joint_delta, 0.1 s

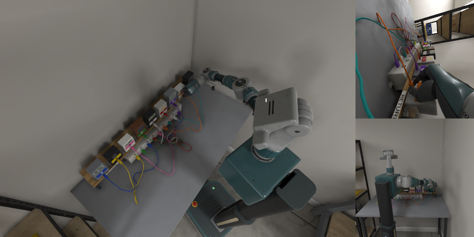R joints 74 29 -110 27 -8 71 25, 690 -192 127, 52 37 -77, -42 90 15, 0, tips 20 40 123, 15 60 126, 7 45 63, -10 43 56, -22 42 51. Torso joints 812. Base. Camera 30 368 1119, 44 -33 -83, -60 -80 0

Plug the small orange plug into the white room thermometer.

R506494495499493484503500t499529486i507466483m500500500r500499500l500500500 B500500500
